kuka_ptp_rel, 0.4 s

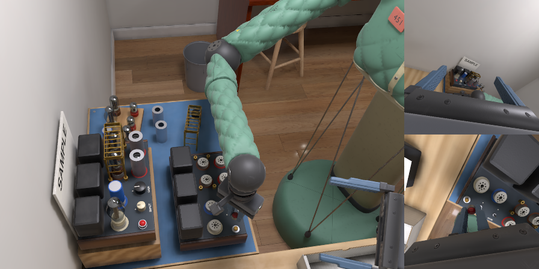R joints 58 11 -70 91 -123 101 -136, 733 144 122, 0 0 -100, 44 -90 0, 19. L joints -33 99 30 123 7 4 -69, 737 371 517, 74 -66 -12, -57 -71 41, 110. Torso joints 783. Base. Camera 1063 509 1061, -31 -54 -78, -89 45 4

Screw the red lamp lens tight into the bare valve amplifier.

R: PTP_REL {A1 -0.52, A2 -1.24, A3 -0.79, A4 -2.03, A5 -0.76, A6 -1.10, A7 -0.83}
R: GRIP(13.1)
L: PTP_REL {A1 -0.47, A2 -0.03, A3 0.39, A4 -0.01, A5 0.07, A6 -0.04, A7 -0.17}
SET_torso({t1 1.0})
SET_base({forward 0.0, left 0.0, turn_left 0.05})
